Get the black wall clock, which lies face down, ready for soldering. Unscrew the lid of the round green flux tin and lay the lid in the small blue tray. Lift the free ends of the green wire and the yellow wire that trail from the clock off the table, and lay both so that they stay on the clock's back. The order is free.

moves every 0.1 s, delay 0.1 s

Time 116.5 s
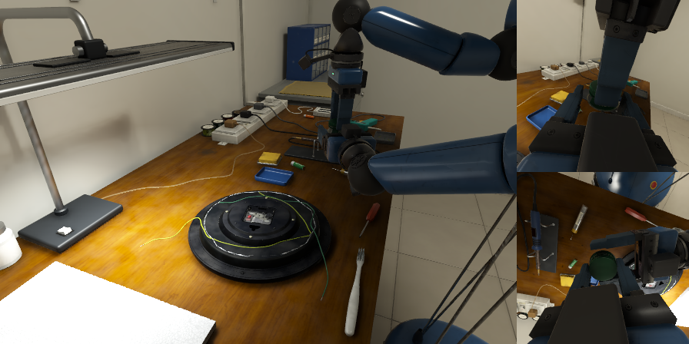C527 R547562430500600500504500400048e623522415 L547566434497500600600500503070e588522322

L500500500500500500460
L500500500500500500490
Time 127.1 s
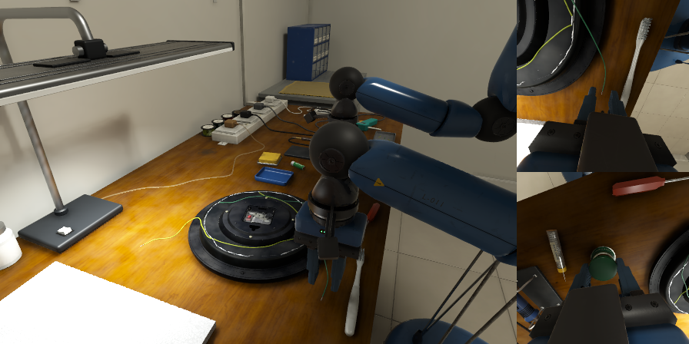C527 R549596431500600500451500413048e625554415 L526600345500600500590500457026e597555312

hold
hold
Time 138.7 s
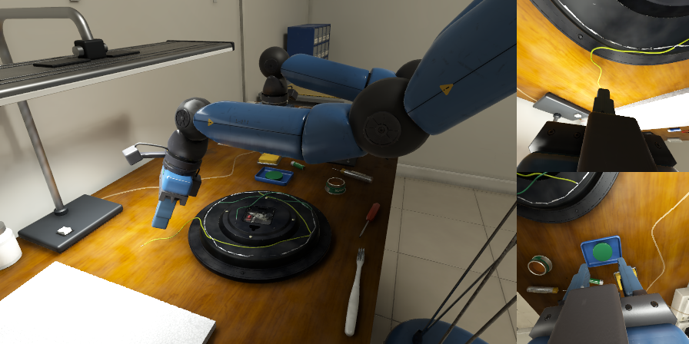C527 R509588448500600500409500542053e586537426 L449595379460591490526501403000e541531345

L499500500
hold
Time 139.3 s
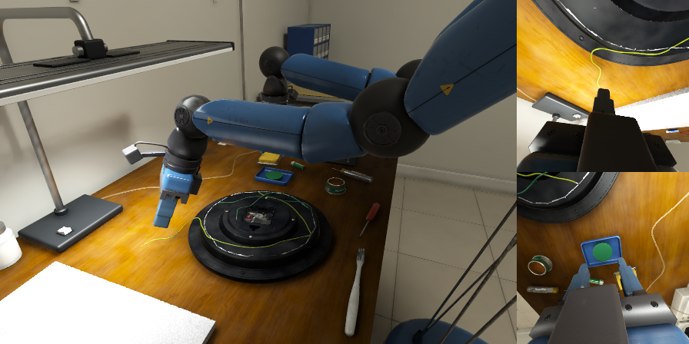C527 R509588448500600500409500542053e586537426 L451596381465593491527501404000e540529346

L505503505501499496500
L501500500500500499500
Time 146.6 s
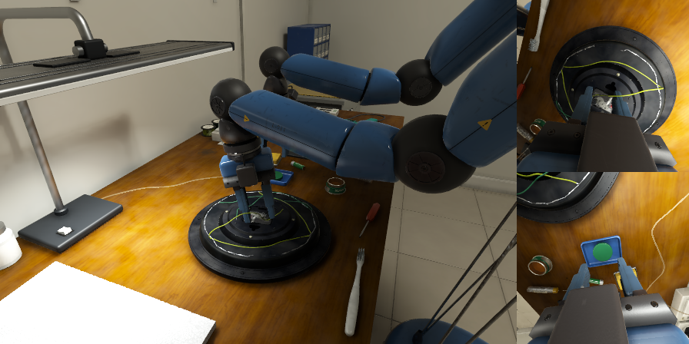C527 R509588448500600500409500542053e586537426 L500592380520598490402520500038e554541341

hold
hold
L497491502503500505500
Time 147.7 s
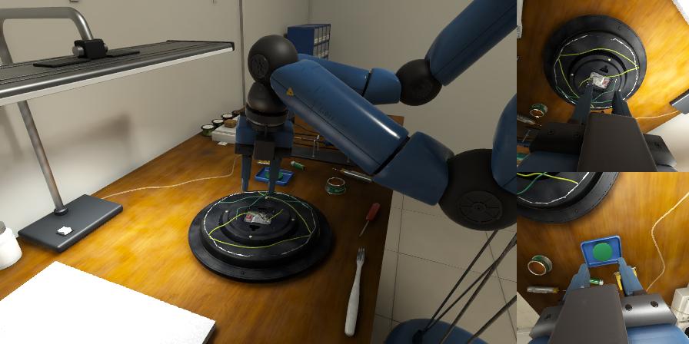C527 R509588448500600500409500542053e586537426 L499574380486598514401486499038e568549331

hold
hold
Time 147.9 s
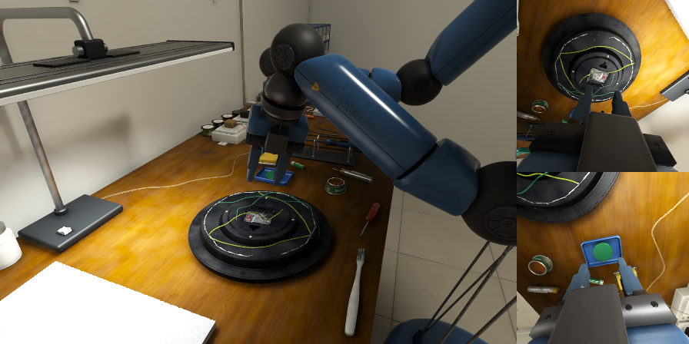C527 R509587447500600500409500542053e586537426 L501570379478596519402478498038e572551328

hold
hold
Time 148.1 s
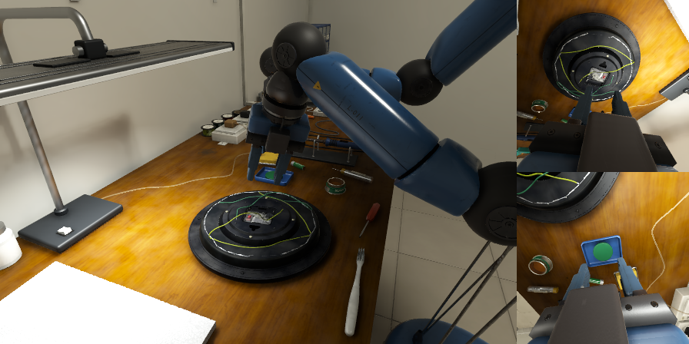C527 R509588448500600500409500542053e586537426 L501570379478596519402478498038e572551328

hold
hold
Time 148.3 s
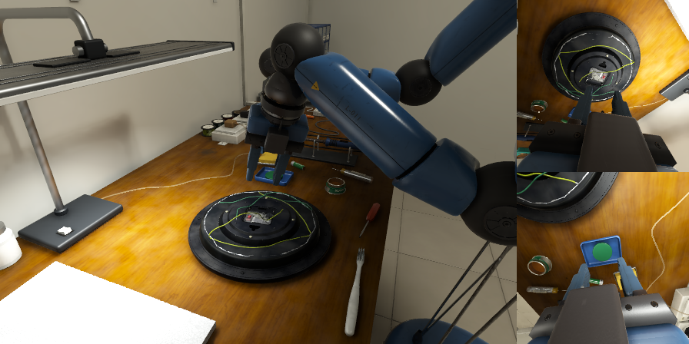C527 R509588448500600500409500542053e586537426 L501570379479596519402479498038e572551328

hold
hold
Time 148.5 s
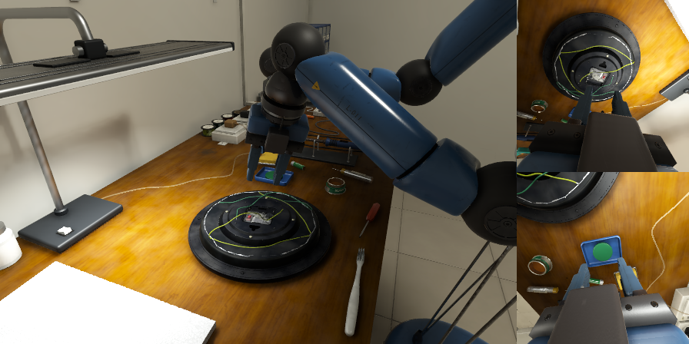C527 R509588448500600500409500542053e586537426 L501570379479596519402479498038e572551328

hold
hold
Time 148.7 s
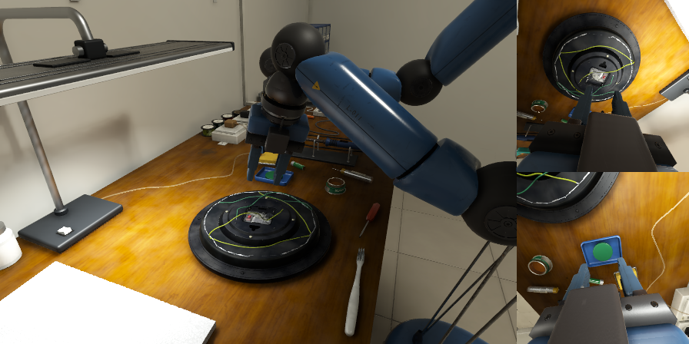C527 R509588448500600500409500542053e586537426 L501570379479596519402479498038e572551328

hold
hold
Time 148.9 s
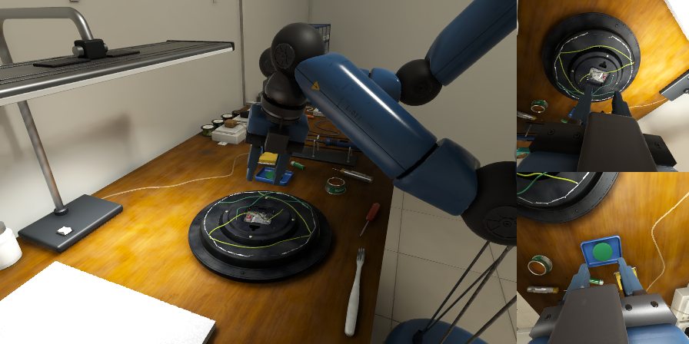C527 R509588448500600500409500542053e586537426 L501570379479596519402479498038e572551328

hold
hold
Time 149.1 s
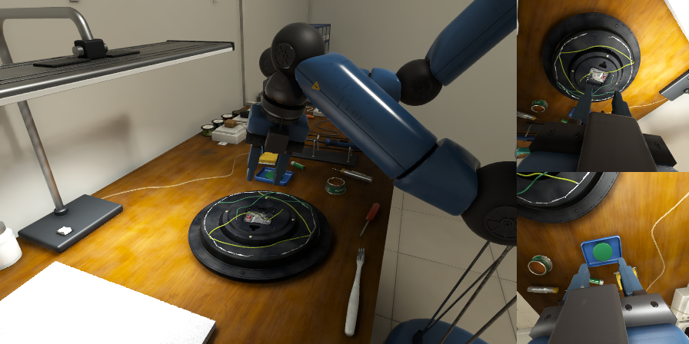C527 R509588448500600500409500542053e586537426 L501570379479596519402479498038e572551328

hold
hold
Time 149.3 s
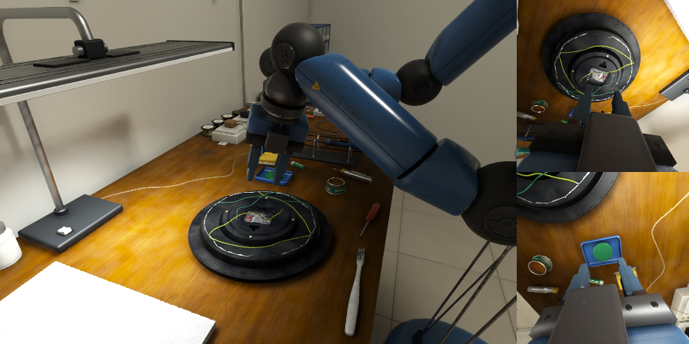C527 R509588448500600500409500542053e586537426 L501570379479596519402479498038e572551328

hold
hold
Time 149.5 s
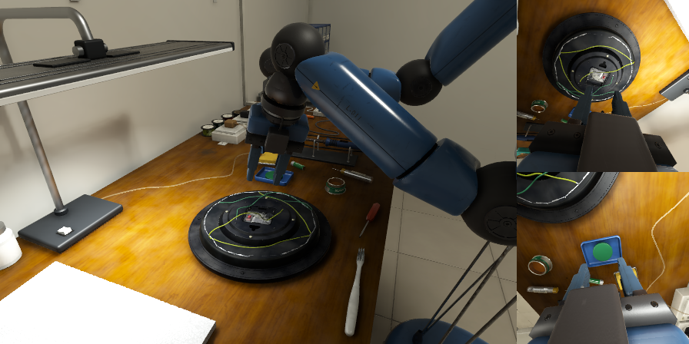C527 R509588448500600500409500542053e586537426 L501570379479596519402479498038e572551328

done
